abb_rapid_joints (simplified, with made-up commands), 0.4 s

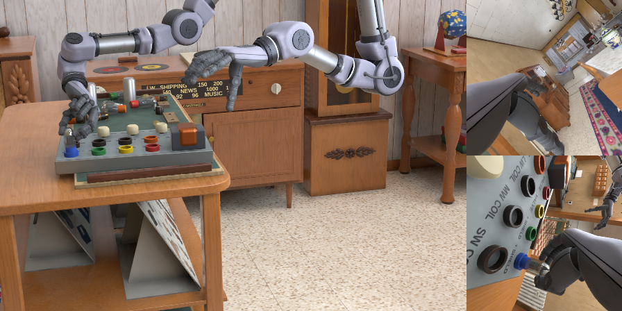R joints 40 0 50 59 -80 -154, 658 -84 106, 68 46 -58, -60 80 -7, 28, tips 14 23 124, 22 67 125, 5 66 126, -12 43 56, -28 41 51. L joints -17 3 135 0 -45 0, 455 282 250, 59 4 -80, -80 5 -59, 96, tips 15 12 123, 26 -105 124, 5 -106 125, -16 -106 122, -40 -102 103. Torso joints 609. Base. Camera 1085 1566 573, -45 -84 -31, -88 48 -2
T_ROB_R: MoveAbsJ [40.4,-0.5,50.1,58.8,-79.8,-153.7], v10, fine, tool0;
T_ROB_R: g_MoveTo 28.2;
T_ROB_R: Set_thumb [13.9,23.3,123.6];
T_ROB_R: Set_index [22.3,67.1,125.0];
T_ROB_R: Set_middle [5.0,66.0,125.5];
T_ROB_R: Set_ring [-11.8,42.9,56.1];
T_ROB_R: Set_little [-27.8,40.5,51.1];
T_ROB_L: MoveAbsJ [-17.2,3.4,135.2,-0.1,-44.5,-0.1], v10, fine, tool0;
T_ROB_L: g_MoveTo 96.0;
T_ROB_L: Set_thumb [15.0,12.0,123.1];
T_ROB_L: Set_index [25.9,-105.4,124.4];
T_ROB_L: Set_middle [5.0,-106.2,125.3];
T_ROB_L: Set_ring [-16.1,-106.3,121.7];
T_ROB_L: Set_little [-39.7,-102.0,103.2];
Set_torso [609.3];
Set_base [0.0,0.0,0.0];

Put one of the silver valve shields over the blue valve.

T_ROB_R: MoveAbsJ [37.3,0.0,65.8,57.5,-86.8,-141.8], v200, fine, tool0;
T_ROB_R: g_MoveTo 40.1;
T_ROB_R: Set_thumb [15.0,18.0,124.7];
T_ROB_R: Set_index [23.0,76.4,125.1];
T_ROB_R: Set_middle [5.0,75.2,125.4];
T_ROB_R: Set_ring [-11.6,40.4,65.2];
T_ROB_R: Set_little [-27.5,38.1,58.0];
T_ROB_L: MoveAbsJ [-17.2,3.3,135.2,-0.1,-44.5,-0.2], v10, fine, tool0;
Set_base [0.0,0.1,0.0];
